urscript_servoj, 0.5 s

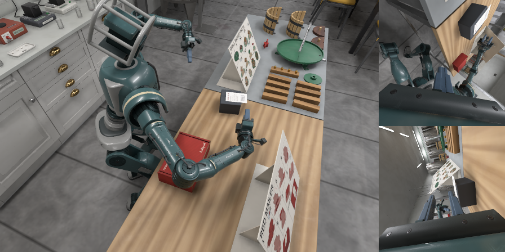R joints 44 79 -59 95 5 44 -19, 507 -299 909, 54 84 0, -1 1 -100, 32. L joints 114 65 -115 100 -28 73 23, 408 197 929, -21 -77 -61, 11 -63 76, 0. Torso joints 250. Base. Camera -30 -918 1706, 24 61 -75, 93 -36 0
servoj([0.7718, 1.3859, -1.0259, 1.6662, 0.0886, 0.7741, -0.3232]) # right
rq_move(180) # right
servoj([1.9929, 1.1319, -2.0115, 1.7505, -0.4939, 1.2746, 0.4004]) # left
rq_move(255) # left
set_torso([0.250])
set_base([0.000, 0.000, 0.0000])

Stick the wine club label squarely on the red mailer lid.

servoj([0.7709, 1.3866, -1.0258, 1.6662, 0.0899, 0.7734, -0.3242]) # right
servoj([1.9923, 1.1298, -2.0116, 1.7494, -0.4937, 1.2748, 0.4006]) # left
set_base([0.013, 0.017, 0.0808])
